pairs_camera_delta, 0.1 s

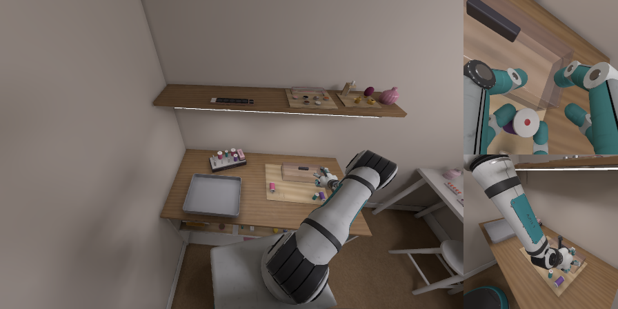R 605 150 1083, 13 -15 98, 91 41 -5, 57, tips 0 -36 146, 34 -11 146, 21 29 146, -22 30 148, -36 -11 147. Base. Camera 1823, 0 -68 -73

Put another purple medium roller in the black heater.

position x=+0 y=-1 z=-1 rotation rx=+0.0 ry=-0.1 rz=-0.1 grip=-1 thumb thumb_x=+0 thumb_y=-1 thumb_z=+0 index index_x=+0 index_y=+0 index_z=+0 middle middle_x=+0 middle_y=+0 middle_z=+0 ring ring_x=+0 ring_y=-3 ring_z=+0 little little_x=+3 little_y=+2 little_z=-1
